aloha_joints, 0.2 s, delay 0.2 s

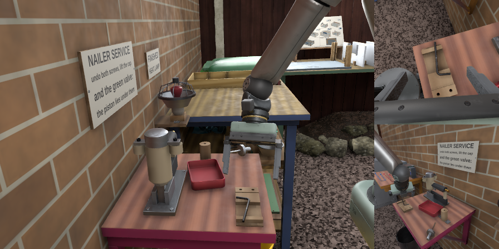R joints 26 14 -1 133 45 52 42, 387 -33 87, 12 56 -82, 98 -21 0, 110. Torso joints 383. Camera 429 643 441, 15 -94 -32, -99 -13 -6
[0.449, 0.251, -0.009, 2.318, 0.781, 0.913, 0.727, 1.00, 0.383]

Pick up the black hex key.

[0.470, 0.291, 0.003, 2.324, 0.847, 0.931, 0.653, 0.64, 0.383]
